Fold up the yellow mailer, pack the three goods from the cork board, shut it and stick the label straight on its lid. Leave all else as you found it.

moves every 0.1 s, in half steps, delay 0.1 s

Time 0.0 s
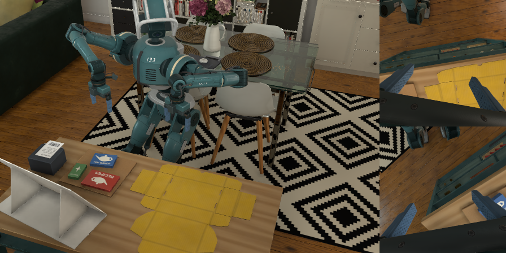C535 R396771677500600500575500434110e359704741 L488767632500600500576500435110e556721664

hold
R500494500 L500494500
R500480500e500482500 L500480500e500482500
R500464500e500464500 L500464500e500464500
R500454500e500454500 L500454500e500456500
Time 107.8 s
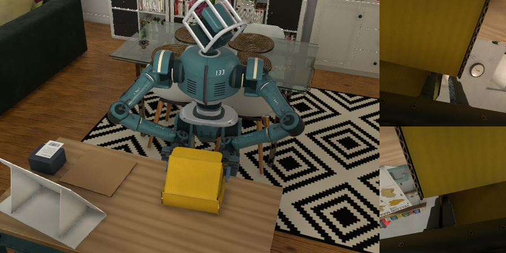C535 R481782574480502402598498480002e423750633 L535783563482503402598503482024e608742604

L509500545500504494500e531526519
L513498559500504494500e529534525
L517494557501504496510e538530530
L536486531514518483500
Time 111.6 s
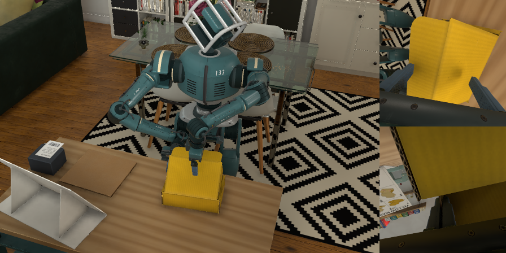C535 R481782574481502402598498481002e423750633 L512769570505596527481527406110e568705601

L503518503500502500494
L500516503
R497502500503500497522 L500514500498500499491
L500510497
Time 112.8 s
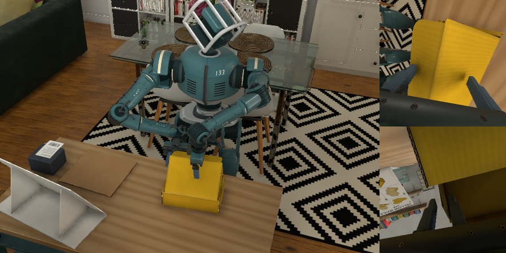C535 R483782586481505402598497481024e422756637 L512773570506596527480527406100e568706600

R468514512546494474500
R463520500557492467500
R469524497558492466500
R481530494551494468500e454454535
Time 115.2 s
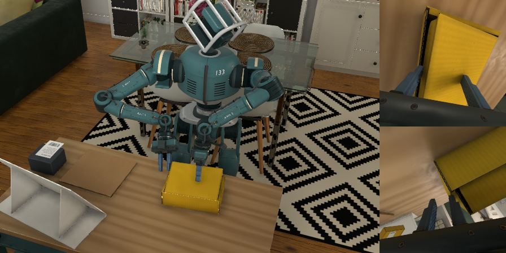C535 R476792586501561421594474480025e404747651 L512790574493595471480470407075e580699602

hold
Re502508501
Re502530513
Re505548522
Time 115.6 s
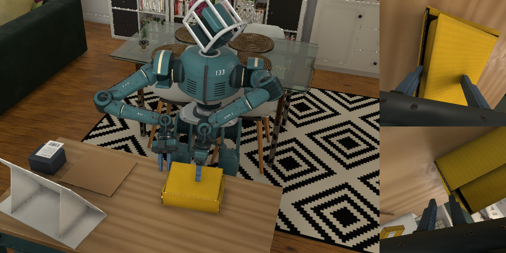C535 R476792586501561421594474480025e404749652 L512790574493595471480470407075e580699602

Re506550524
Re509550523
Re512552526
Re515552526
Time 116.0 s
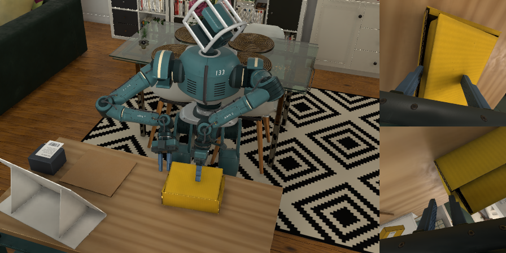C535 R476792586501561421594473480024e406760658 L512790574493596471480470407075e580699602

Re518552526
Re519552527
R499508502e519544524
hold
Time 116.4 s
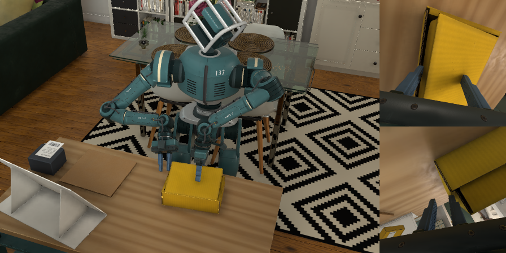C535 R476792586501561421594473480025e409770663 L512790574493596471480470407075e580699602

hold
hold
L502502507517498496500
L504500517533498492525
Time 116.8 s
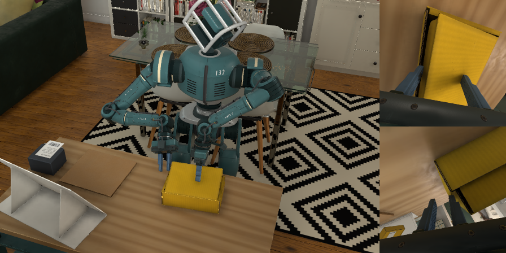C535 R476792586501561421594473480025e410771664 L512790574494597475480474405077e581700602

L503506518533500492500
L503510515525502495500
L502512510521500497500
L500512506520500496500
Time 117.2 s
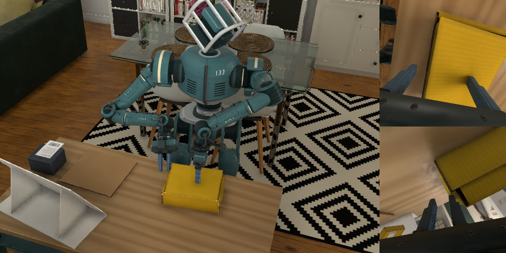C535 R476792586501561421594473480025e410771664 L513791577498600494480493402100e581705600

L500518506514500496500
R499504502 L500522506
R499484502 L502520504
R491460498502500504500 L500516503e496504499
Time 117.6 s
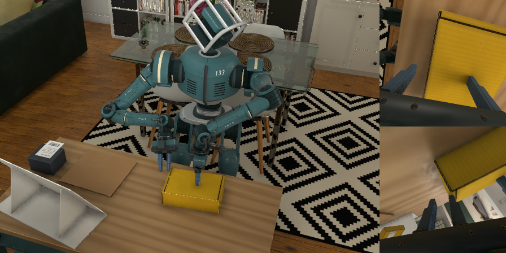C535 R476791586501562422594474480024e409770663 L513794578500600498480498402100e580708599

R449448480500494521500 L502514504e493502499
R398456463502488538500 L502516504
R367468462501484545500
R356480477499482547503 L502510504
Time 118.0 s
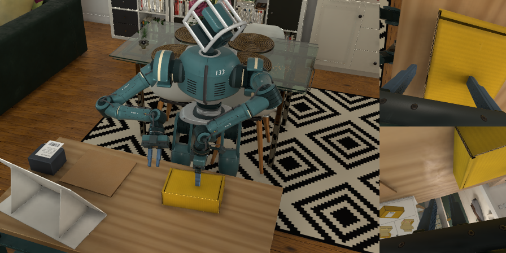C535 R457781580492561421599497488024e400758666 L513794578499600497480497402100e579707600

R351492505499484547500 L502486504
R351500530499484544500 L502460501507502498478
R352504553499484544500 L501446480
R355504568501484545500 L501452462503500500460
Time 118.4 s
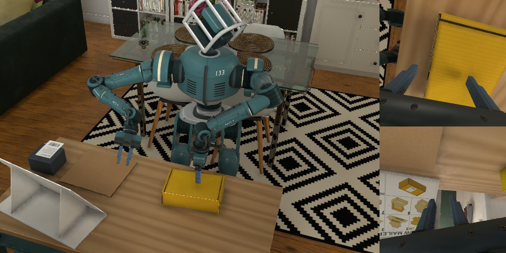C535 R425781586482556419595530500027e390740690 L513787576500600499479499402088e580705600

R360504583499484547500 L502458452502500501467
R374504595501484545500 L502460452502500501460e490492502
R393504606501484545500e526398593 L503460450500500500463
R411504608501484545503e533428581 L503460450498500499460
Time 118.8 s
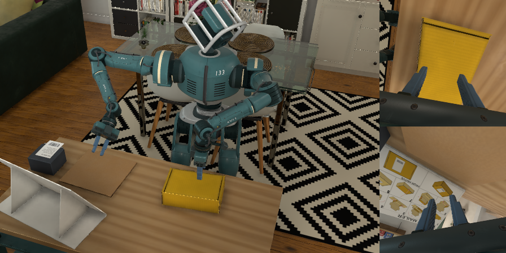C535 R397782606474549417579561511027e392715712 L514778566500600500479500402052e579704600

R426504605501482545500 L503460450500500500460
R438504594501482545500 L503462453500500500460
R424504583499484547500 L501470462500500500466
R409504570499484547500 L501480474
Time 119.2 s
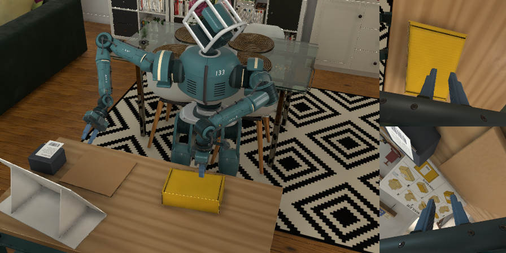C535 R381782627469539413551584519030e400708728 L515770556500600500479500402016e575704600

R399504563501484545500
R397504559502484544500e503504508 L501498496
R401504555502484541500e492498485
R410504550500484537500e487504478
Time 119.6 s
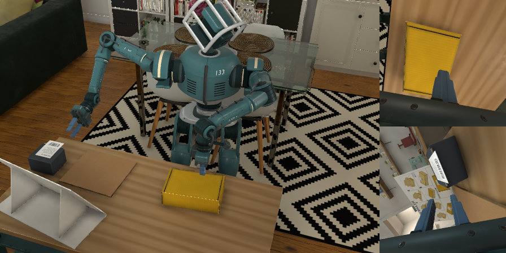C535 R359783640469529410519595524030e401709731 L515769554500600500479500402000e574704600

R444502531499490523500
hold
R500498500500500503500
hold
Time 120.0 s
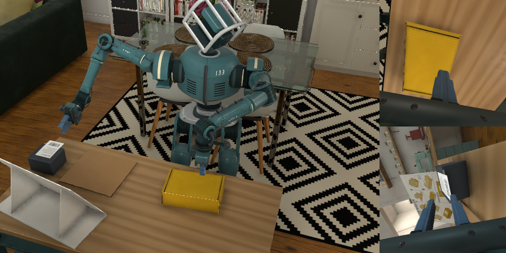C535 R352783644470526408508597524030e400710729 L515769554500600500479500402000e574704600

hold
hold
L499500502
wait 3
R495518485
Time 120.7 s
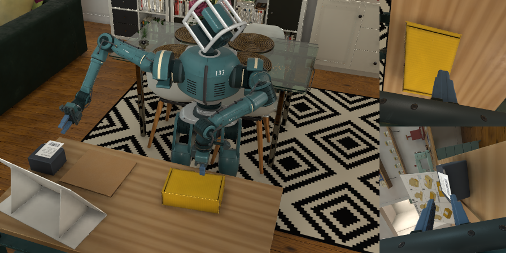C535 R352783644470526408507597524030e400710729 L515769554500600500480500402000e574704600

R490534468
R488534458
R487526457
R485514456
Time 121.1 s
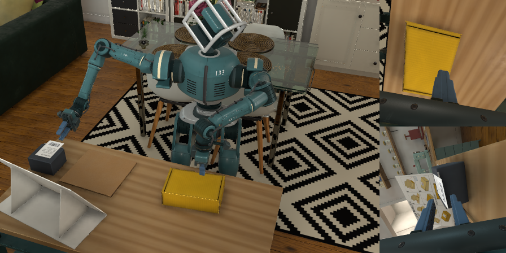C535 R349790636470525408507597524030e395716723 L515769554500600500479500402000e574704600

R485504456
R492500472
hold
hold
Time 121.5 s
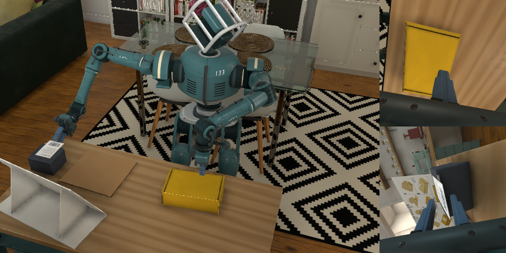C535 R347790630470526408507597525030e394719719 L515769554500600500479500402000e574704600

hold
R500500500500500500470
hold
hold
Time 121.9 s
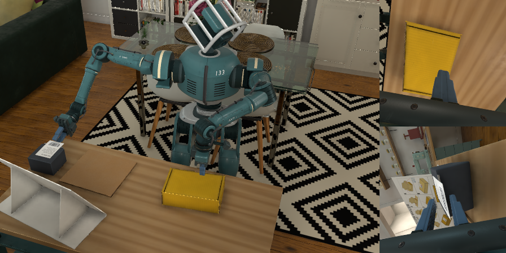C535 R347790630470526408507597525019e394719719 L515769554500600500479500402000e574704600

hold
hold
hold
hold
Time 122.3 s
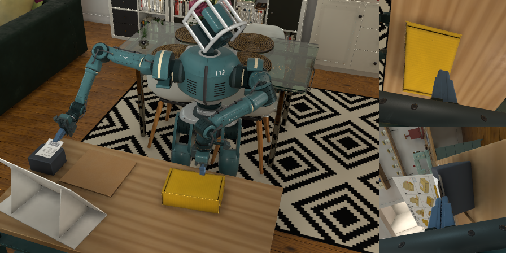C535 R347790630470525408507597524000e394719719 L515769554500600500480500402000e574704600

hold
R500486500
R502460501
R510424498 L500500500
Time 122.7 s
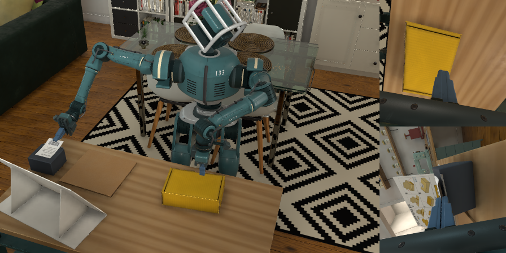C535 R347786630470525408507597524000e395717721 L514769554500600500479500402000e574704600

R526404494e531460553
R561428478500498500500e528482550
R595466466500496500500e520508541
R612492459498496499500e509516521
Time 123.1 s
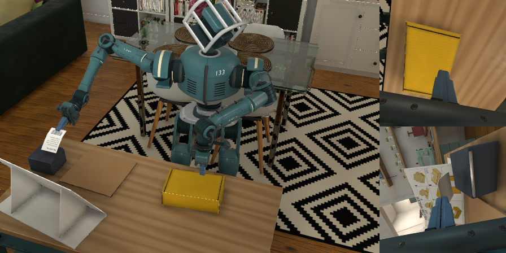C535 R360771626471526408507597525000e401713732 L515769554500600500479500402000e574704600

R616500457498496499500e497504495
R614504458500496500500
R616506457
R606506453500498500500
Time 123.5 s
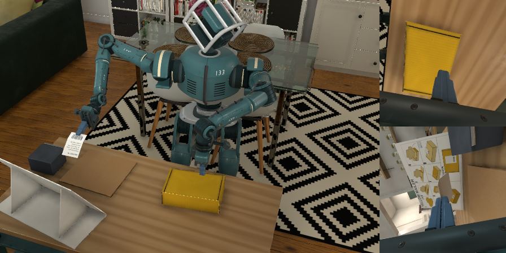C535 R385771617473525407507597524000e398712728 L515769554500600500480500402000e574704600

R596508446
R585506431500498500500
R580504419500496500500
R588504412
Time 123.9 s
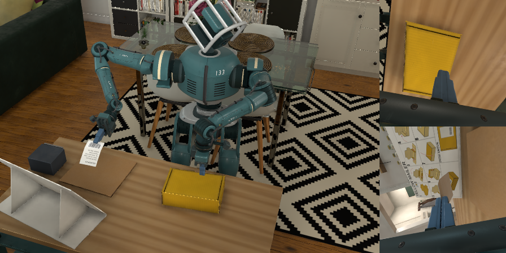C535 R405773602475526407507597525000e391721712 L515769554500600500479500402000e574704600

R601506413499498502500
R621506420
R636504430500498500500e515592363
R649504449e533586360
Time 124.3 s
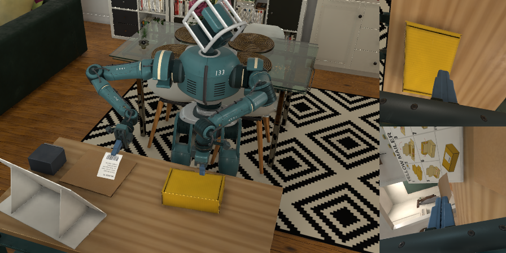C535 R430774584476526406506597525000e390741685 L514769554500600500479500402000e574704600

R653504465500498500500e552582363
R648504487500496500500e570578378
R638504502e576570396
R627504514498498499500e581562411
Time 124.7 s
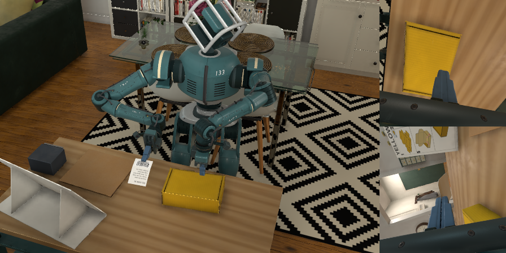C535 R463775580478526406505597526000e404758658 L515769554500600500479500402000e574704600

R615506514498498499500e584554427
R610506497e590544429
R612504477500498500500
R614504466500496500500
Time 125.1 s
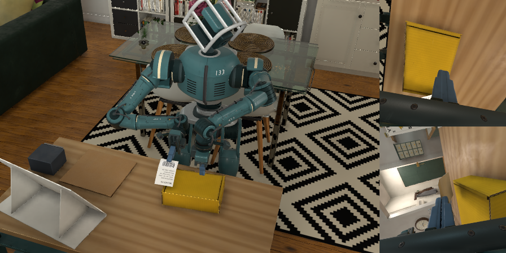C535 R487776580479526406505597525000e424767642 L515769554500600500479500402000e574704600

R613506463
R591504470e586508461
R564502478e559500474
R532500488
